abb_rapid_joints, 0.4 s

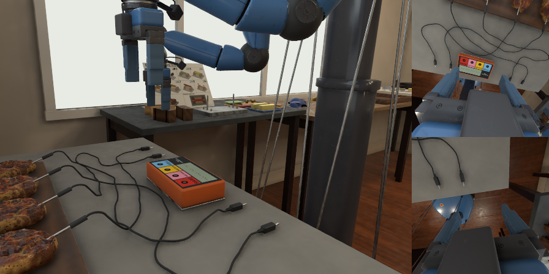R joints 42 -7 115 0 -108 -42, 308 -425 979, 0 1 -100, 0 -100 -1, 94. L joints -32 32 83 0 -115 32, 529 -68 1095, 0 1 -100, 0 -100 -1, 94. Torso joints 845. Base. Camera 796 498 1132, -58 -77 -25, -80 60 2
T_ROB_R: MoveAbsJ [42.2,-7.2,114.7,0.1,-107.5,-42.1], vmax, fine, tool0;
T_ROB_R: g_MoveTo 94.0;
T_ROB_L: MoveAbsJ [-31.9,32.0,82.5,-0.1,-114.6,31.8], vmax, fine, tool0;
T_ROB_L: g_MoveTo 94.0;
Set_torso [845.0];
Set_base [0.0,0.0,0.0];

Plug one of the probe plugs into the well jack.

T_ROB_R: MoveAbsJ [42.3,-6.9,114.2,0.1,-107.4,-42.3], vmax, fine, tool0;
T_ROB_L: MoveAbsJ [-32.0,32.2,82.0,-0.1,-114.3,32.0], vmax, fine, tool0;
Set_base [-0.1,2.3,0.1];
